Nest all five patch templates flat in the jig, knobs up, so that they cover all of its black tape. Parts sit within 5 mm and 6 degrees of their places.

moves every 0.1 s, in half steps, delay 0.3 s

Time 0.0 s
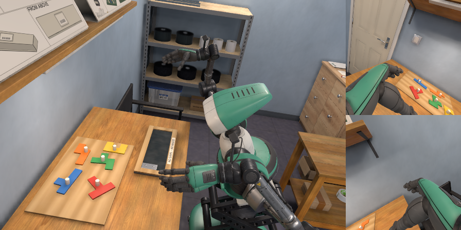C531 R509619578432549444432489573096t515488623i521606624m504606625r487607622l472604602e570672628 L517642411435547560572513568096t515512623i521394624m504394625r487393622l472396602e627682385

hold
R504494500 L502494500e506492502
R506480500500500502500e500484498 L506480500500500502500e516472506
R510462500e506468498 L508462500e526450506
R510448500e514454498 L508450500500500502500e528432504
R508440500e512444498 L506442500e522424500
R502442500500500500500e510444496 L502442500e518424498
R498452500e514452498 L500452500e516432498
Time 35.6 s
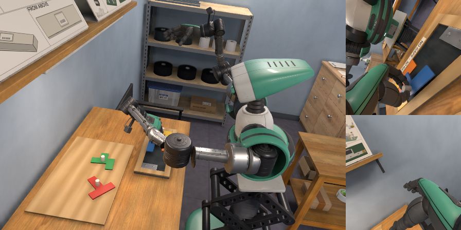C531 R507586572428548451439489579096t515488623i521606624m504606625r487607622l472604602e584637615 L495688513505592539401500511009t516466624i524441625m506443625r489457556l478458551e519644436

L500510502490498499500
L500512502
L500512500498500500500
L500510500e500498504
L500508500e500496502
L500506500
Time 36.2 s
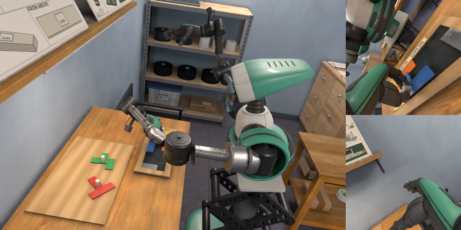C531 R507586572428548451439489579096t515488623i521606624m504606625r487607622l472604602e584637615 L495691513505594533400502510009t516466624i524441625m506443625r489457556l478458551e519644439

L502504502
L502502502
hold
L500500500
hold
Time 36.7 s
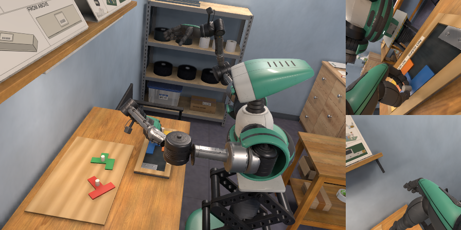C531 R507586572428548451439489579096t515488623i521606624m504606625r487607622l472604602e584637615 L495693513505594533401502510009t516466624i524441625m506443625r489457556l478458551e519644439

hold
Lt500497499i499503499m500501500
L500498500t500501500i500501500m500500501
L500496500i500499500m500499500
Lt500501500i500498500m500498500
L502496500t500502500i500497500m500497499
L502494498t500503500i500497500m500497500
L500488498t500508500i500492500m500490500r500502503l501502503
L500482500t500512500i500488500m500486500r501503504l500501503
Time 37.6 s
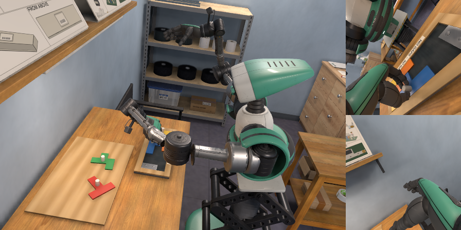C531 R507586572428548451439489579096t515488623i521606624m504606625r487607622l472604602e584637615 L495692513505594533401502510012t515468624i524440625m506442625r489457556l478458551e519644440

L500470500m500488500r500502507l501503504
L498460498500496500500r500501505l501501505
L489456491500488500500t500502500r500500504l501500503
L480458482502480500500l500500503
L469470473502468500500r500500502l500500502e500484456
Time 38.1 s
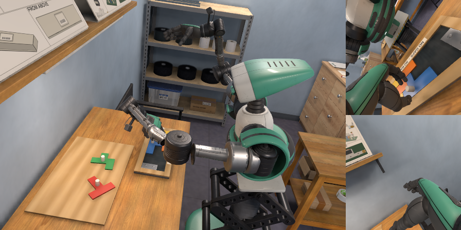C531 R507586572428548451439489579096t515488623i521606624m504606625r487607622l472604602e584637615 L495689513505594533401502510036t515479624i524428625m507428625r490460560l478460554e519643439

L459482466502456500500r500500502e501488444
L450492459504446500500l501500501e505496429
L443498453504440502500
L441500449504436504500
L439500450504434504500
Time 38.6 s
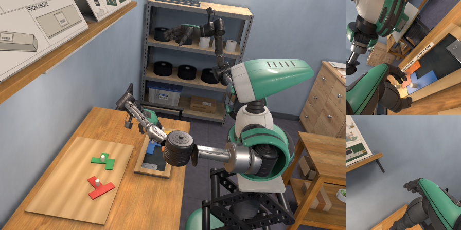C531 R507586572428548451439489579096t515488623i521606624m504606625r487607622l472604602e584637615 L488680508497594534401502487040t515481624i524426625m507426625r490460565l478461559e519639431

L439500452504434504500e519496430
L439500454502434504500e522490438
L439500454502434504500e523490444
L439498454502434504500e523488450
L439500454503434506500
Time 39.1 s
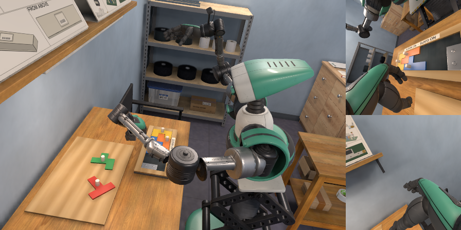C531 R507586572428548451439489579096t515488623i521606624m504606625r487607622l472604602e584637615 L472680496476592530423501436040t515481624i524426625m507426625r490460566l479461559e522639412

L439500456501436506500
L442506457500440504500
L446512463500446504500
L457520470498456504500
L468522477498466504500e504484498
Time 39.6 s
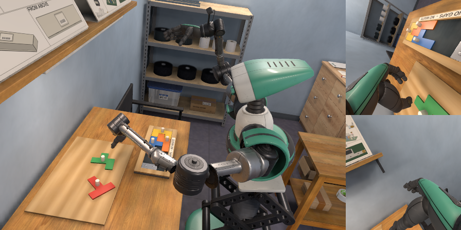C531 R507586572428548451439489579096t515488623i521606624m504606625r487607622l472604602e584637615 L456680483460591512472501404040t515481624i524426625m507426625r490460566l479461559e528636400

L481520486498478502500e502488500
L491512493500488502500
L498508496
hold
hold
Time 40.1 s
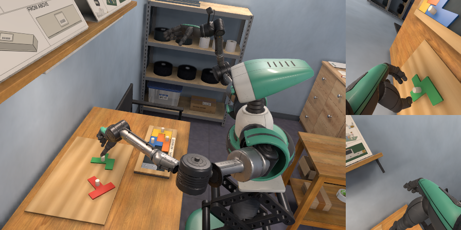C531 R507586572428548451439489579096t515488623i521606624m504606625r487607622l472604602e584637615 L445684475456590497508500400040t515481624i524426625m507426625r490460566l479461559e529633398

hold
L500508502t500495500i500505500m500504500
L500518502
L500530502t500495500i500505500m500504500
L500534500t500496500i500505500m500504500
L500532500t500496500i500505500m500504500
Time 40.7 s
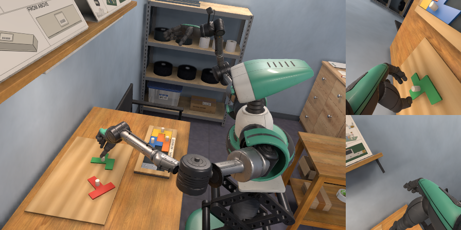C531 R507586572428548451439489579096t515488623i521606624m504606625r487607622l472604602e584637615 L445686475455589496510501400038t515480624i524427625m507426625r490460566l479461559e529634398

L500524500t500496500i500505500m500504500
Lt500496500i500505500m500504500
L500502500t500496500i500505500m500504500
Lt500496500i500506500m500504500
Lt500496500i500506500m500504500
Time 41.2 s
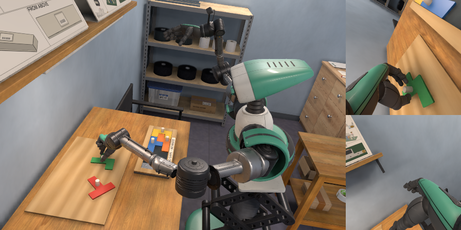C531 R507586572428549451439489579096t515488623i521606624m504606625r487607622l472604602e584637615 L445694475456589496509501400023t515473624i524436625m506434625r490460566l479461559e528638399

Lt500495500i500506500m500504500
Lt499500500i499501500m500505500
Lm500505500
Lt500500499i499500499m500505500
Lm500505500
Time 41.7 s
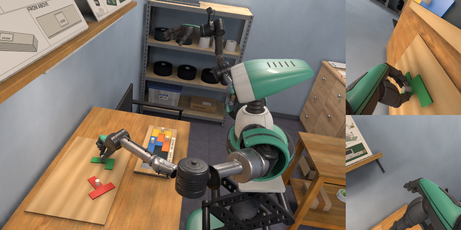C531 R507586572428548451439489579096t515488623i521606624m504606625r487607622l472604602e584637615 L445694475455589496509501400013t515469625i525442626m506439625r490460566l479461559e528638399

Lt501495499i500503499m500500499
Lt501490498i499505499m500501499r500500498l500500499
Lt501488497i499505498m499502498r500500497l500500497
Lt500493499i499504499m499502499
L500490500m500503499r500500497
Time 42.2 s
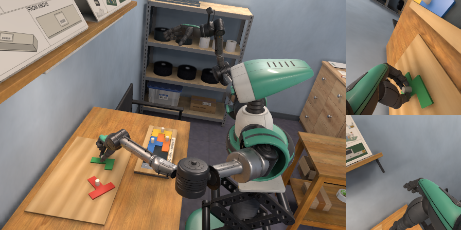C531 R507586572428548451439489579096t515488623i521606624m504606625r487607622l472604602e584637615 L445694475455589496509501400011t515469624i524443625m507444625r490460566l479461559e528638399

L500478500r500500497l500499498
L502462500t501494498l500499498
L506452501500504500500e502478500
L515448505500512500500i499505498r500499498l500499498
L525450508500520498500
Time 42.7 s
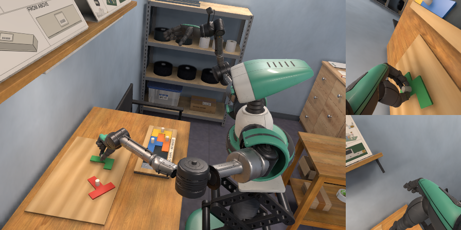C531 R507586572428548451439489579096t515488623i521606624m504606625r487607622l472604602e584637615 L444692475455589496509501400010t514468625i524443626m506444625r490460562l479460556e528637399

L537462510500530498500
L548474514500540498500
L560488516500552498500t501492498r500499499
L568494520500560496500t501491498e496512502
L573500523500562496500m499503498r500499498l500500499e495510507
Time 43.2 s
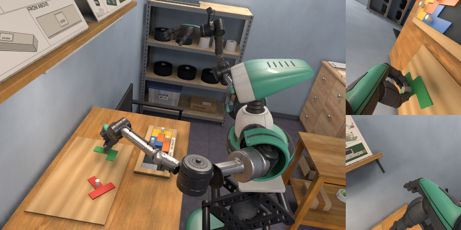C531 R507586572428548451439489579096t515488623i521606624m504606625r487607622l472604602e584637615 L451680477456590504492500400009t514468624i523443625m507444625r490459559l478459553e530635396

L573498525500564496500t501491498i499505498e489510515
L575500525498564496500r500499498l500499498e488512519
L573500523498564496500e486508523
L573500525498564496500e487504527
L573500525498564496500e483504534
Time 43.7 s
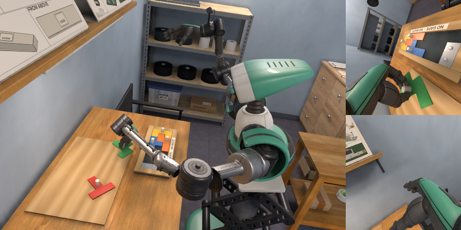C531 R507586572428548451439489579096t515488623i521606624m504606625r487607622l472604602e584637615 L469679483466591524443500418009t514468624i524443625m506444625r490458557l478459552e529638398

L573500525498564496500e482502538
L571502525496562496500e482502540
L565504524496558498500e482502540
L558508523498552498500e486502538
L548520517498542498500
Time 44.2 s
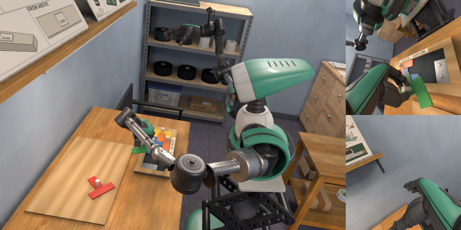C531 R507586572428548451439489579096t515488623i521606624m504606625r487607622l472604602e584637616 L486679489483592536410500456009t514468624i524443625m506444625r490457556l478458551e526639404

L538528514498532500500t501494499i499505499m500502500
L525536508498522500500r499500501l501501501
L513536505498512500500l501501502
L504530502r500501502
L502520500
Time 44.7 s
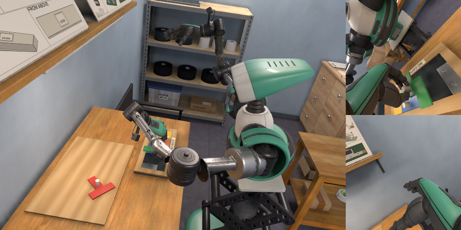C531 R508586572428548451439489579096t515488623i521606624m504606625r487607622l472604602e584637616 L501683495500593537400500499009t514468625i524443626m506444625r490457556l478458551e522641413

L502510500
hold
L500500500
hold
hold
